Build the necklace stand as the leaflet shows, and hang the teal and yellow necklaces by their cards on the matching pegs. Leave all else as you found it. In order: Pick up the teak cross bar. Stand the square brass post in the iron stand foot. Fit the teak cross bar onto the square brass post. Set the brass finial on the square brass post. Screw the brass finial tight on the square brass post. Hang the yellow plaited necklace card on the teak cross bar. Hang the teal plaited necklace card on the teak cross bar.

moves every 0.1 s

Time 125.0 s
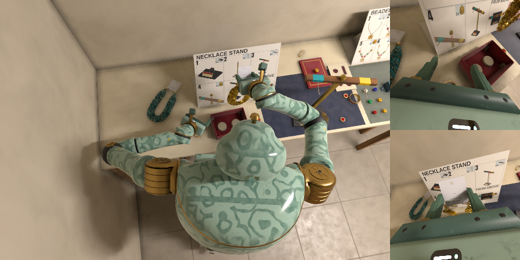C571 R551736388485562577598499520055e619742339 L509796369541562567585500448078e417755311

B500501496
B500500497
B500500498
B500500498
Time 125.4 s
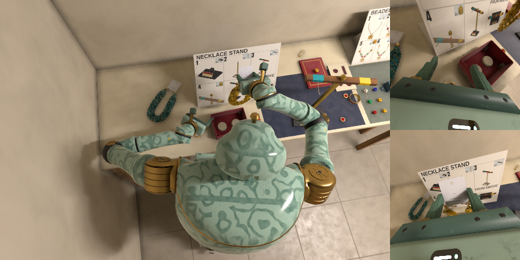C571 R551736388486562577598500519055e619742339 L509796370542562567585500447078e418755312

hold
hold
B501501494
B502503480
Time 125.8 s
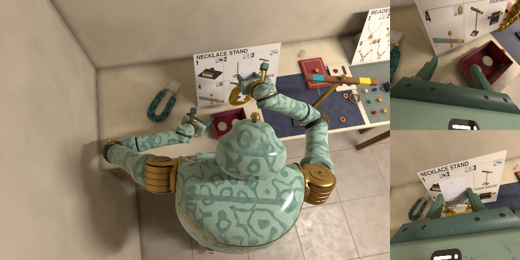C571 R552736388486562578598499518055e620742338 L510796370542562566584500446078e418755313

B503505464
B505507450
B506509441
B506509438
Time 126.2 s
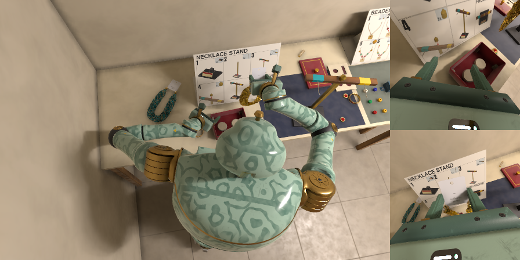C571 R567736387497562579600500504055e626742327 L522796374551562560576500435078e423755330

B506508443
B505506455
B503504471
hold
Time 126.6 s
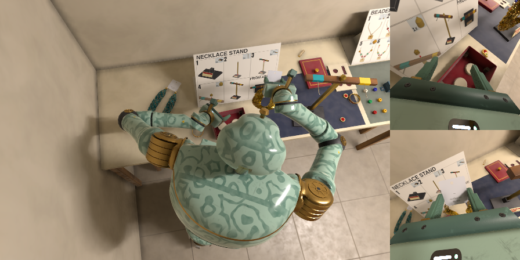C571 R580736383508562578600500491055e631742316 L535796377558562552567500426078e430755347

hold
hold
hold
hold
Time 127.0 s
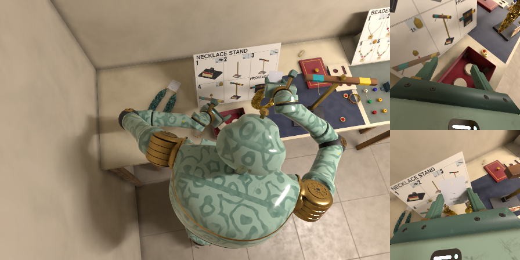C571 R580736383508562578600500490055e631742316 L535796377559562552566500425078e430755347

hold
hold
hold
hold
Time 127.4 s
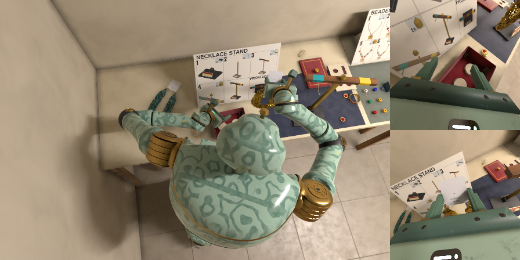C571 R580736383508562578600500490055e631742316 L535796377559562552567500425078e430755347

hold
hold
hold
hold
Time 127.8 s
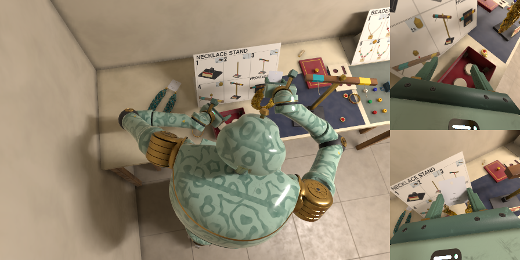C571 R580736383508562578600500490055e631742316 L535796377559562552567500425078e430755347

hold
hold
hold
hold
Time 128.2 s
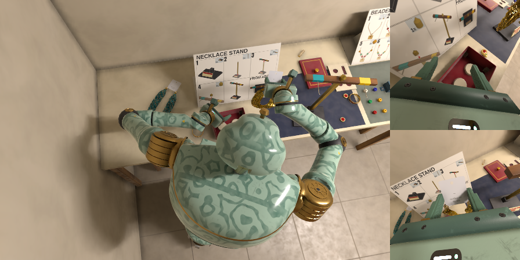C571 R580736383508562578600500490055e631742316 L535796377559562552567500425078e430755347

hold
hold
hold
hold
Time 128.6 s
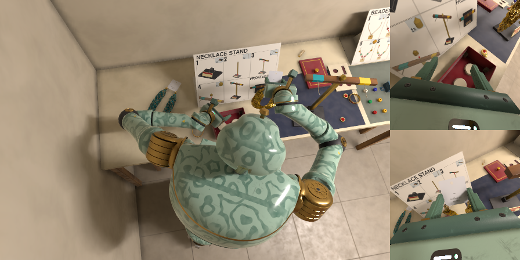C571 R580736383508562578600500490055e631742316 L535796377559562552567500425078e430755347

hold
hold
L486499502498499502500
L471498505495497504500
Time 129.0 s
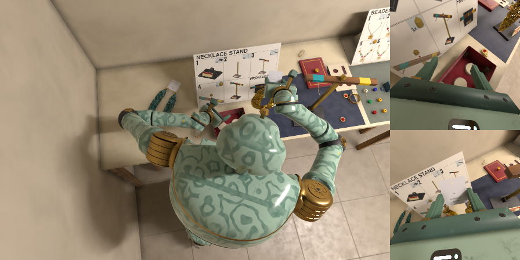C571 R580736383508562578600500490055e631742316 L533796377558563552567500426078e429753347

L456497508492496505500
L446497510491496507500
L439496511490495508500
L437496511489494508500
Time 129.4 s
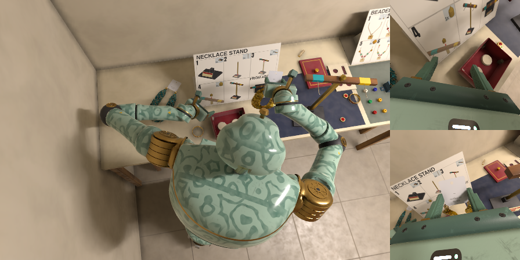C571 R580736383508562578600500490055e631742316 L511794381548574547572497430078e415736345

L436496512489494509500
L437497513488494509500
L440501520486493510500
L445506530485492512500
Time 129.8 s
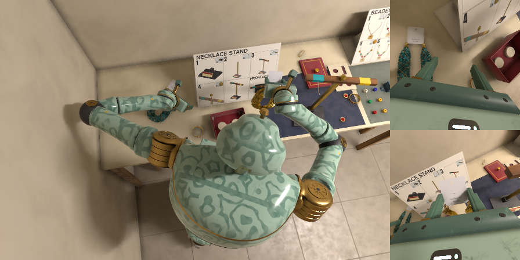C571 R580736383508562578600500490055e631742316 L484794388533587536579495438078e405718339

L457512541483492513500
L471518548482491514500
L483521550482491514500
L490520549483492513500
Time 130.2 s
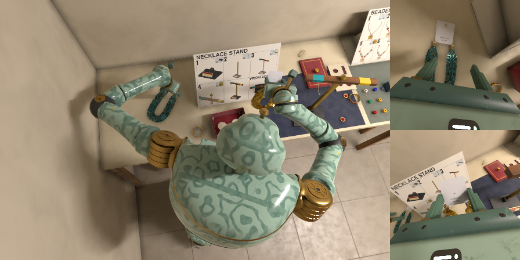C571 R580736383508562578600499490055e631742316 L470801407513598515587496450078e414726350

L494516540487493511500
L497512529491495509500
L498507515
L499502505499499502500
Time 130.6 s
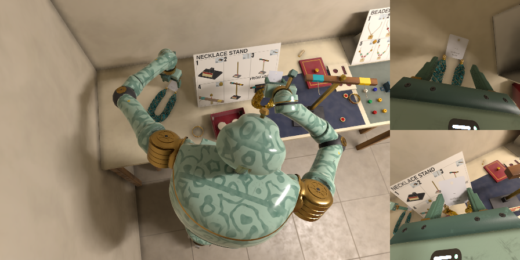C571 R580736383508562578600499490055e631742316 L469806420501600500590499457078e429733361

hold
hold
hold
hold
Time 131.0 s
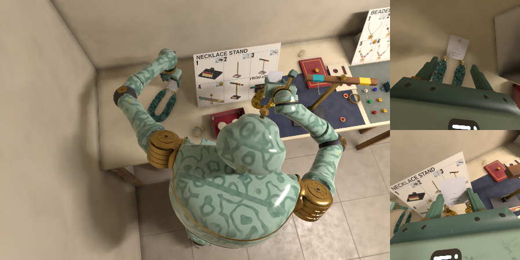C571 R580736383508562578600500490055e631742316 L469806421500600500590500457078e430733362

hold
L501500500
hold
hold
hold
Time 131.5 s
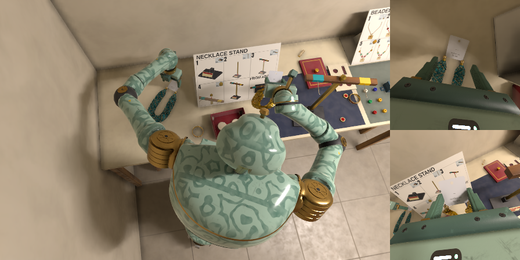C571 R580736383508562578600500490055e631742316 L469806421500600500590500457078e430734362

L501509502500501501495
L503519504500502501490
L504525505500503500500
L503525505501503500500
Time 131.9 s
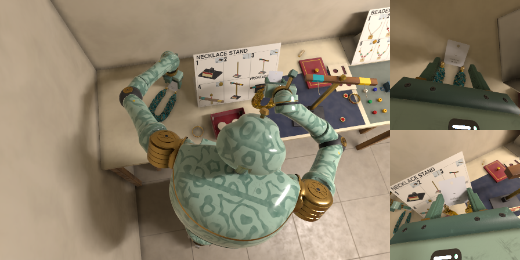C571 R580736383508562578600499490055e631742316 L470815423500600499589500454068e434737363

L502520503501502500500
L501514501
L500511500
L500509500
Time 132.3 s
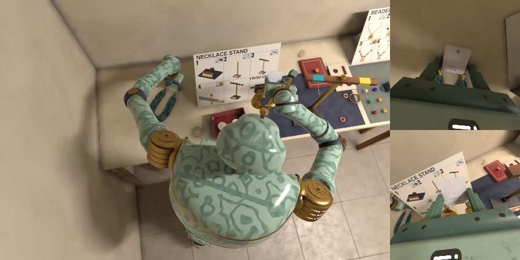C571 R580736383508562578600500490055e631742316 L471821423500600500588500453068e438741363

hold
hold
hold
L500502500500500501460
L500501500500500501460
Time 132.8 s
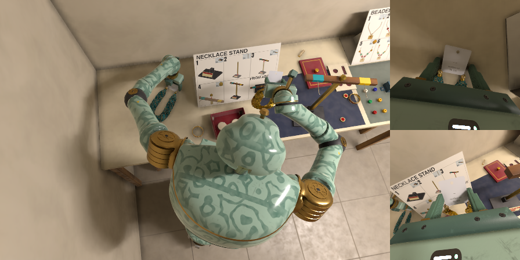C571 R580736383508562578600500490055e631742316 L471821423500600500588500453059e439741363

L498501501500500501460
L498501501500500500490
L498501500501500501490
L499501500501499501490
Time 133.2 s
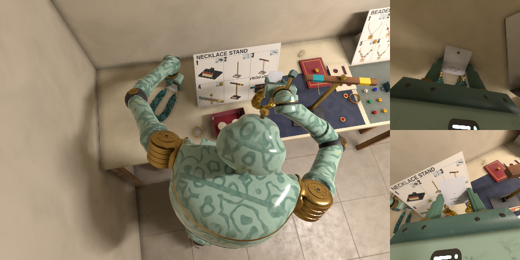C571 R580736383508562578600500490055e631742316 L471821424500600500588500453055e439741363

hold
hold
hold
hold
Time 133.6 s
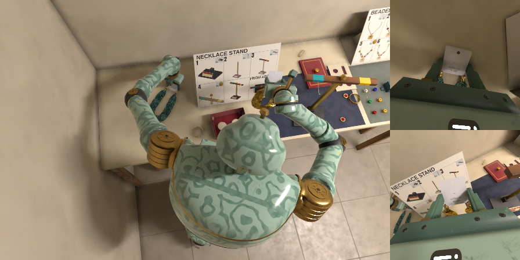C571 R580736383508562578600500490055e631742316 L471821424500600500588500453055e439741363

hold
L499490500
L499477500
L499464498502500499500e481480498
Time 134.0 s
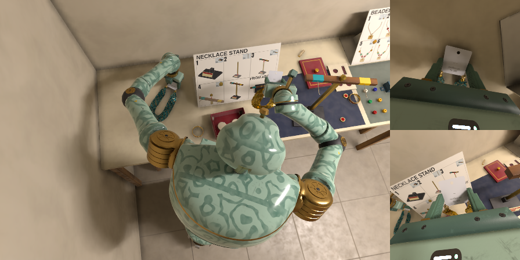C571 R580736383508562578600500490055e631742316 L471815424500600501588501453055e436739363

L499456495505500497500
L497449492509500495500
L496445489513500493500
L496442487515500491500
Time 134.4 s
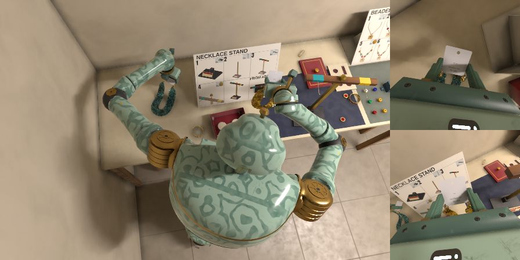C571 R580736383508562578600500490055e631742316 L469793420507598518589502454055e421728357

L497441487515500491500
L498441488515500491500
L500441489516500491500
L504440491518500490500
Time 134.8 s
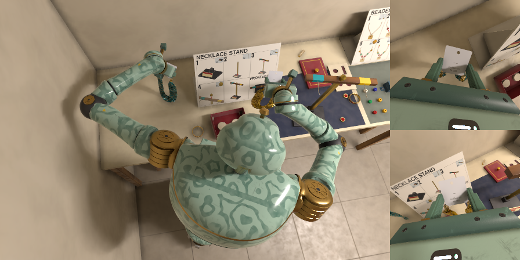C571 R580736383508562578600500490055e631742316 L468768415520589540589501454055e407715344

L508439493520500489500
L511440495521500489500
L513443497521500489500
L512453498517500491500
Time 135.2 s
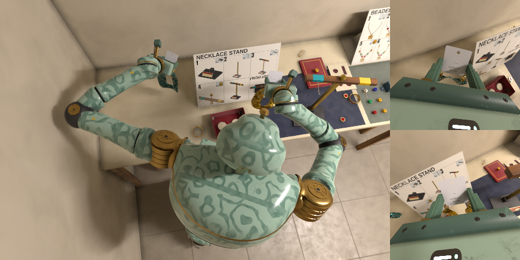C571 R580736383508562578600500490055e631742316 L473743413532569565589501455055e401704331

L509465498513500493500
L505481499507500496500
hold
hold
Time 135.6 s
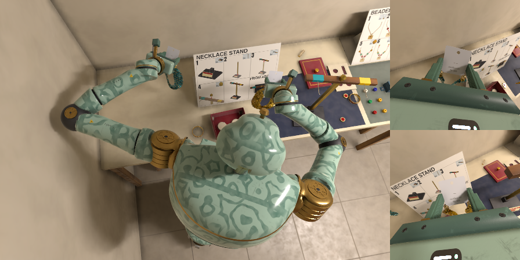C571 R580736383508562578600499490055e631742316 L475737413535562570589500455055e400702328

hold
hold
hold
hold
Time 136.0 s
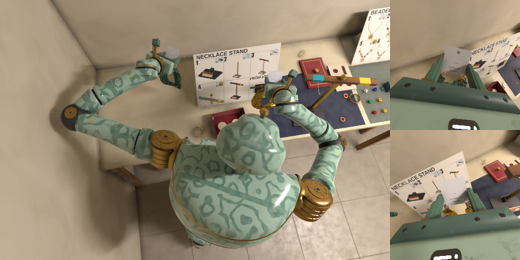C571 R580736383508562578600500490055e631742316 L475737413535562570589500455055e400702328

hold
hold
hold
hold
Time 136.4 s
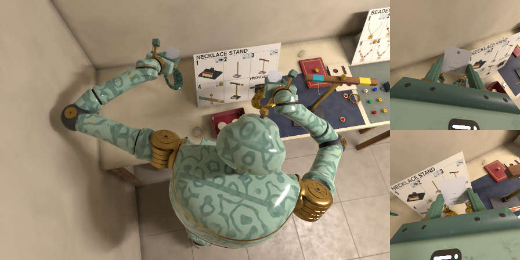C571 R580736383508562578600500490055e631742316 L475737413535562570589500455055e400702328

hold
hold
hold
hold
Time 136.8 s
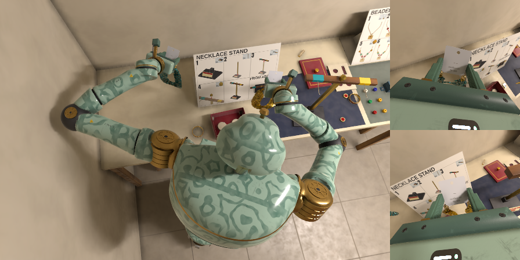C571 R580736383508562578600500490055e631742316 L475737413535562570589500455055e400702328

hold
hold
hold
hold
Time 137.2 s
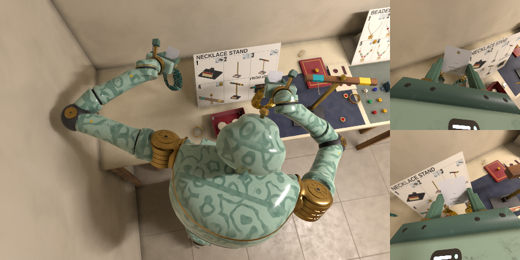C571 R580736383508562578600500490055e631742316 L475737413535562570589500455055e400702328

hold
B499498499
B496493499
B493486498
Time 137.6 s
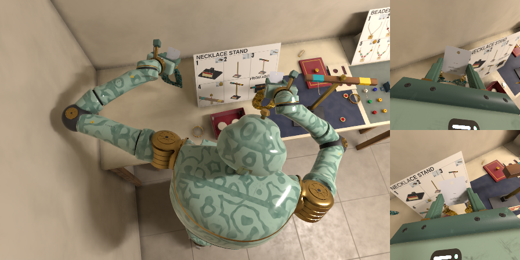C571 R582736381508562578599499490055e632742314 L476737412535562570589500455055e401702327

B489479497
B485472497
B483466497
B480462496
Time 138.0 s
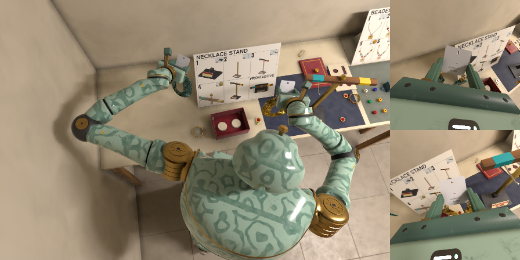C571 R593736370509562578599499489055e642742304 L488737401536562570589500454055e410702319

B478458495
B477455495
B476454495
B476454495
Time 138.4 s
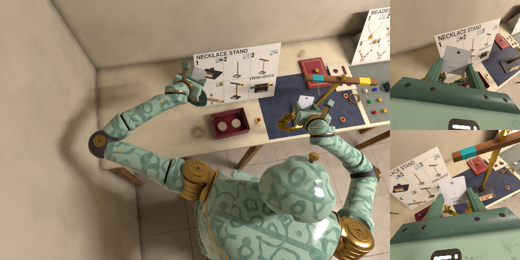C571 R609736353510562578599500487055e656742286 L505737386537562569588500453055e425702305

B477456495
B479459495
B481463496
L499500500 B483468497
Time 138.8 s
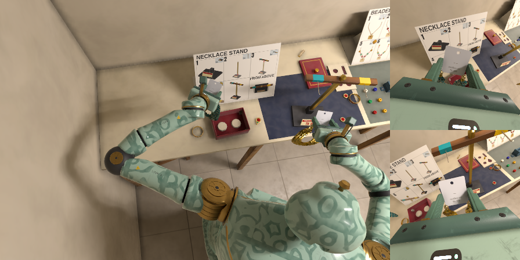C571 R624736337511562578599500486055e670742270 L519737372538562569588501452055e439702291

B486475497
B490482498
B494489499
hold
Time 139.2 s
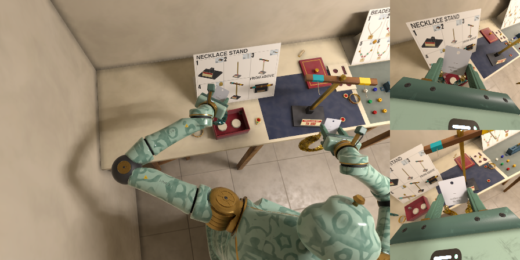C571 R629736331512562578599500486055e677742262 L525737365538562569587501451055e446701284

hold
hold
hold
hold
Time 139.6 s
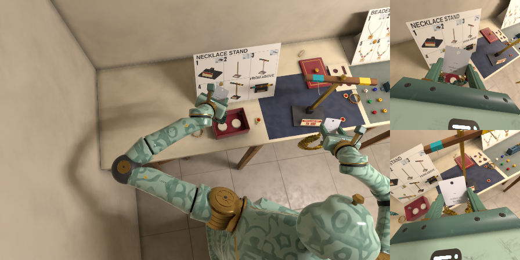C571 R629736331512562578599499486055e677742262 L525737366538562569587500451055e446701284

hold
hold
hold
hold
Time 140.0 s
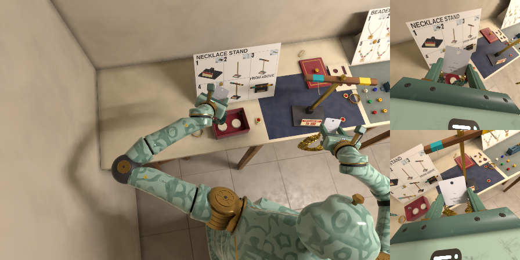C571 R629736331512562578599499486055e677742262 L524737366538562569587500451055e446701284

hold
hold
hold
hold
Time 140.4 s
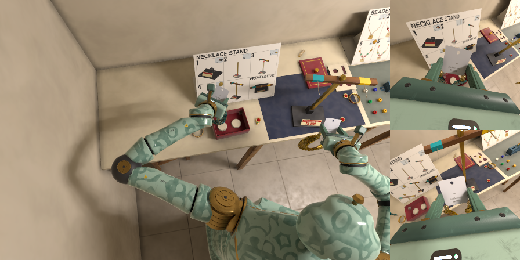C571 R629736331512562578599499486055e677742262 L524737366538562569587500451055e446701284

hold
hold
hold
hold
R502499500 L501500501
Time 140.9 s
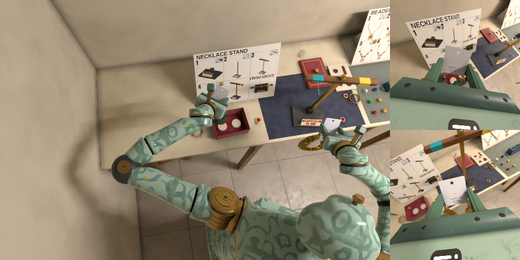C571 R629736331512562578599500486055e677742262 L524737366538562569587500451055e446701284

R511500503503499500500 L509501508503497501500
R522500506505499499500 L519502517507494502500
R536501510508498499500 L530504526510492504500
R545501513510497499500 L537505533513489505500
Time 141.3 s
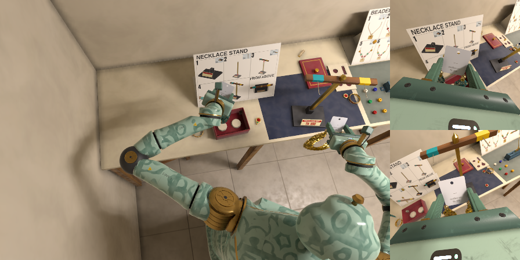C571 R635736333511558581599499487055e683744254 L530738371533558574590505456055e451710296

R551501514512497499500 L542504537515487505500
R553501514513497499500 L544504536516487504500
R551500513512497499500 L547503530515487504500
R547500512511497498500 L551503521514488503500
